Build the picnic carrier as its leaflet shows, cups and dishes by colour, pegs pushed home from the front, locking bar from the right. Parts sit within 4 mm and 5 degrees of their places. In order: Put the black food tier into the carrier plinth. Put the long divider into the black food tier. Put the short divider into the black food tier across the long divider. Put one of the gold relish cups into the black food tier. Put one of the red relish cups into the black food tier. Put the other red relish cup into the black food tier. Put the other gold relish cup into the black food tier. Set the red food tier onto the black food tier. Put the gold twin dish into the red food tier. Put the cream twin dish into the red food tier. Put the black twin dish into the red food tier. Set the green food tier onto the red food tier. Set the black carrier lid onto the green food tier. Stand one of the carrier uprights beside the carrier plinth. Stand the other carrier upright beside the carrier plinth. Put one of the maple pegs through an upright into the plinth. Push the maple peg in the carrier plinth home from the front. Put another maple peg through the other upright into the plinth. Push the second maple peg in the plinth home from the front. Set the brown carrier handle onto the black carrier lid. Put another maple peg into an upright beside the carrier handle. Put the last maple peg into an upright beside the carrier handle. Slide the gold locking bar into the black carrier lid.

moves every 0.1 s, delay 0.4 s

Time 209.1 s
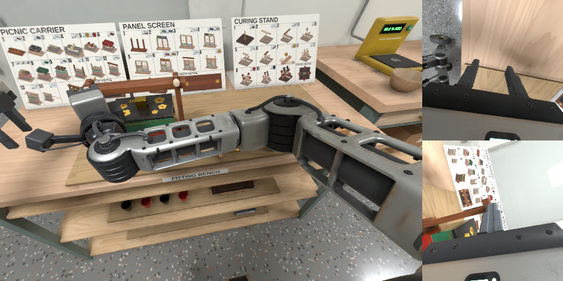C546 R433549337441496581505400499000e535549309 L380578330500600500483500598052e381529257 E490546

hold
R502500493
R505500486499501501500
R514504485492505502500
R524509489485509504500
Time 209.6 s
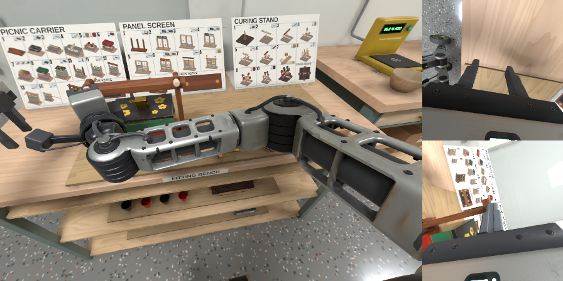C546 R433549336441496581505400499000e535549309 L380578330500600500483500598052e381529257 E490546

R533513497478513506500e506513496
R538515505474516507528e508514496
R540516508473518508500e508517495
R540517507473519509500e507518494
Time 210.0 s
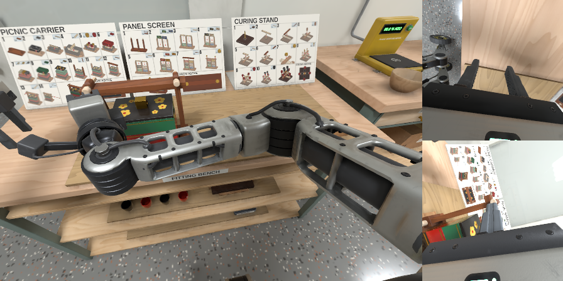C546 R439551331447504584509401510000e536553308 L380578330500600500483500598052e381529257 E490546

R540516506473519510500
R539515506474520510500
R539515506475521510500
R538515505477521510500
